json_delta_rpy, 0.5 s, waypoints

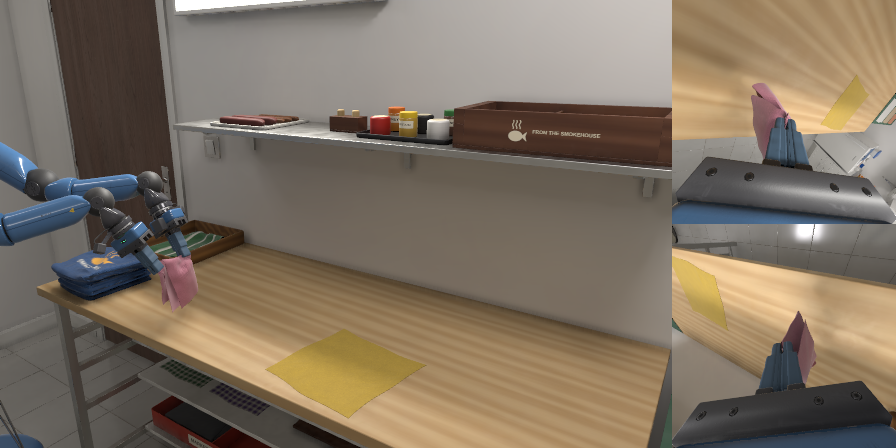R 754 6 183, 55 3 -83, -80 29 -52, 3. L 795 117 181, 44 -30 -84, 79 -30 53, 3. Base. Camera 1259 -1337 724, -2 95 -30, 100 1 -2

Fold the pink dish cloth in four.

{"right": {"position": {"x": -0.2, "y": 0.6, "z": 0.3}, "grip": 0.06}, "left": {"position": {"x": -0.1, "y": 0.7, "z": 0.2}, "rotation": {"roll": 0.0, "pitch": 0.0, "yaw": -0.1}, "grip": 0.00}, "base": {"forward": -83.7, "left": 74.9, "turn_left": -5.9}}
